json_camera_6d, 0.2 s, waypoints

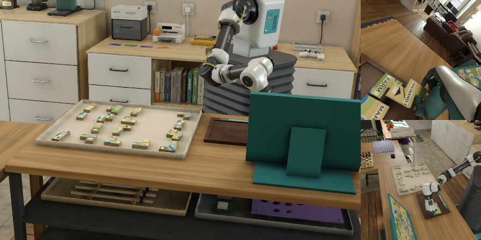R 348 36 1807, -4 94 35, 98 10 -15, 13, tips 17 27 107, 17 65 108, 6 45 62, -10 42 56, -22 42 51. Base. Camera 708, 3 -94 -35
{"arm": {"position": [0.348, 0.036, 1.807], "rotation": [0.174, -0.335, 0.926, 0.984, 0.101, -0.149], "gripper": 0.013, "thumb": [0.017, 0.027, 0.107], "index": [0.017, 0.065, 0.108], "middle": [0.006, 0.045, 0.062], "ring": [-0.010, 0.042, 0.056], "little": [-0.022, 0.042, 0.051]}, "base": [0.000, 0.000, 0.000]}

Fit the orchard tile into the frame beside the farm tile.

{"arm": {"position": [0.343, 0.050, 1.814], "rotation": [0.175, -0.360, 0.916, 0.983, 0.109, -0.145], "gripper": 0.000, "thumb": [0.018, 0.036, 0.103], "index": [0.019, 0.054, 0.103], "middle": [0.006, 0.045, 0.062], "ring": [-0.010, 0.042, 0.056], "little": [-0.021, 0.041, 0.051]}, "base": [0.000, 0.000, 0.000]}
